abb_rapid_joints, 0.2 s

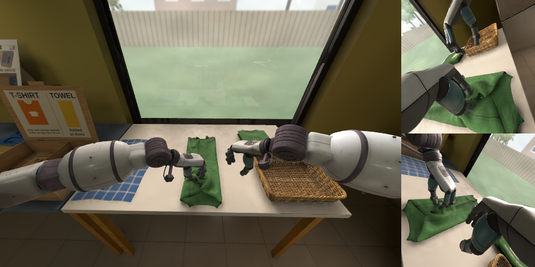R joints 103 66 -82 129 57 -52 37, 632 -159 127, 7 6 -100, 82 56 10, 49, tips 21 23 154, 30 93 155, 6 93 155. L joints 95 49 -82 118 64 -44 11, 637 19 48, 6 -12 -99, -49 86 -13, 14, tips 21 -41 153, 30 -75 154, 6 -75 154. Torso joints 411. Base. Head 0 35. Camera 233 0 580, 82 0 -57, 0 -100 0
T_ROB_R: MoveAbsJ [103.3,65.6,-82.3,128.9,57.0,-52.2,37.4], vmax, fine, tool0;
T_ROB_R: g_MoveTo 49.4;
T_ROB_R: Set_thumb [21.4,23.4,153.6];
T_ROB_R: Set_index [29.8,93.3,154.9];
T_ROB_R: Set_middle [5.7,93.1,154.6];
T_ROB_L: MoveAbsJ [95.3,49.3,-82.0,118.3,64.1,-44.2,10.9], vmax, fine, tool0;
T_ROB_L: g_MoveTo 14.0;
T_ROB_L: Set_thumb [21.0,-40.7,153.3];
T_ROB_L: Set_index [30.0,-74.8,154.3];
T_ROB_L: Set_middle [5.7,-75.4,154.3];
Set_torso [411.1];
Set_base [0.0,0.0,0.0];
Set_head [0.0,34.9];

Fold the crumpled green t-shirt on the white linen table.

T_ROB_R: g_MoveTo 49.6;
T_ROB_R: Set_thumb [21.5,23.3,153.7];
T_ROB_R: Set_index [29.8,93.0,154.8];
T_ROB_R: Set_middle [5.8,93.1,154.6];
T_ROB_L: MoveAbsJ [96.2,50.5,-80.7,120.5,63.2,-46.5,14.3], vmax, fine, tool0;
T_ROB_L: g_MoveTo 13.8;
T_ROB_L: Set_thumb [20.8,-40.5,153.3];
T_ROB_L: Set_index [30.0,-74.9,154.3];
T_ROB_L: Set_middle [5.7,-75.0,154.4];
Set_base [0.0,-0.1,0.0];
